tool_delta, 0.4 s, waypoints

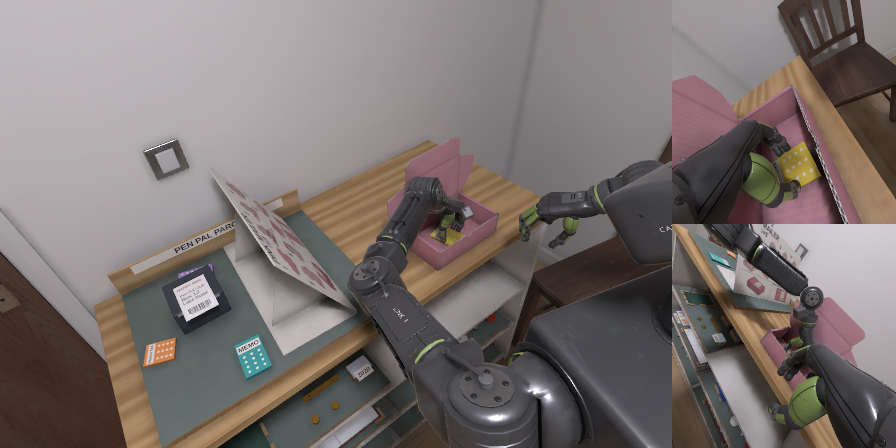R 379 657 643, -17 98 9, -88 -19 44, 40, tips 15 19 124, 24 74 125, 7 74 126, -10 40 66, -22 39 60. L 222 764 800, -1 100 -1, -71 -1 -70, 43, tips 15 -16 124, 24 -74 126, 7 -75 125, -10 -43 56, -22 -42 51. Base. Camera 785, -8 66 75, 99 12 0

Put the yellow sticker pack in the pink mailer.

R500501500500500500501t500500500i500501500m500500500r500500500l500500500 L500500498501500498510t500506500i500494500m500494500r500501500l500500500 B500500500
